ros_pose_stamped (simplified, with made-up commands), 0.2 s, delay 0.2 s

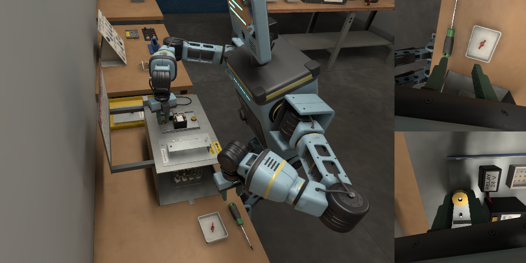R 478 -66 983, -1 0 -100, -98 -19 1, 25. L 312 350 955, -14 0 -99, 99 5 -14, 42. Base. Camera 618 822 1715, -24 -71 -66, -96 27 6
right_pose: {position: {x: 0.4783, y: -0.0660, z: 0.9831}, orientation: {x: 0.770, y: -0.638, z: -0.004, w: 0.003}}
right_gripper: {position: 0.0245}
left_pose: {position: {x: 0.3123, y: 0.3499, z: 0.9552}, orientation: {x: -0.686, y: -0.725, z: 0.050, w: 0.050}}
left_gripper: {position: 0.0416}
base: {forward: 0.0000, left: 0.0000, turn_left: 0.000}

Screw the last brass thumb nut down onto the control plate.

right_pose: {position: {x: 0.4793, y: -0.0650, z: 0.9833}, orientation: {x: 0.829, y: -0.559, z: -0.004, w: 0.003}}
right_gripper: {position: 0.0395}
left_pose: {position: {x: 0.3125, y: 0.3499, z: 0.9552}, orientation: {x: -0.685, y: -0.725, z: 0.049, w: 0.050}}
base: {forward: 0.0001, left: 0.0000, turn_left: 0.000}
